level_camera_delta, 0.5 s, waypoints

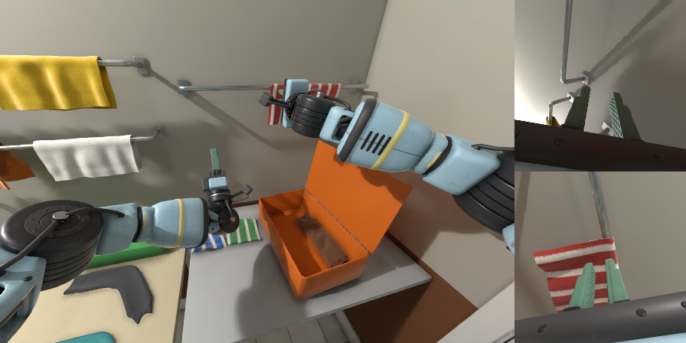R 77 51 564, -17 -9 98, 2 -100 -9, 16. L -136 217 505, -19 -67 71, -18 74 65, 28. Base. Head -5 29. Camera 1348, 0 48 88, 100 0 0

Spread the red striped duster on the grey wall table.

R519575489530516511512 L500500501 B500500500
